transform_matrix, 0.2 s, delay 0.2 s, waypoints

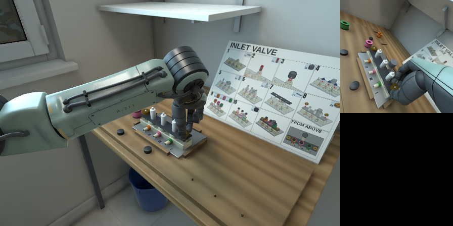R 314 -440 88, 2 -1 -100, 94 -34 2, 15, tips 19 39 148, 31 73 149, 8 74 149, -13 48 77. Base. Camera -176 -351 448, 85 -8 -52, -11 -99 -2
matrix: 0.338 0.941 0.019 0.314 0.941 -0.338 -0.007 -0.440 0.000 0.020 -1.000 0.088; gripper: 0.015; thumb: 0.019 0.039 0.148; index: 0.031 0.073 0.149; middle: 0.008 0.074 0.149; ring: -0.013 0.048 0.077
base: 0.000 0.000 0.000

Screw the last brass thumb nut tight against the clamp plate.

matrix: 0.737 0.676 0.013 0.315 0.676 -0.736 -0.017 -0.440 -0.002 0.021 -1.000 0.089; gripper: 0.000; thumb: 0.022 0.060 0.141; index: 0.029 0.062 0.146; middle: 0.007 0.065 0.145; ring: -0.013 0.048 0.073
base: 0.000 0.000 0.001
